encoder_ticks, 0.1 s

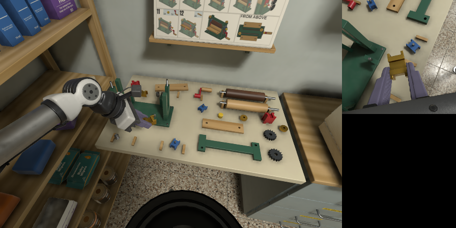R joints -112 101 87 130 56 57 44, 569 160 158, 34 -48 -81, -81 -59 0, 25. Torso joints 675. Base. Head 10 50. Camera 246 14 603, 64 12 -76, 18 -98 0
772,3194,3043,3525,2680,2701,2553,25,675,0,0,2048,2167,2614

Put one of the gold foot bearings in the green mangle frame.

811,3276,3046,3563,2728,2586,2355,0,675,0,0,2048,2166,2614
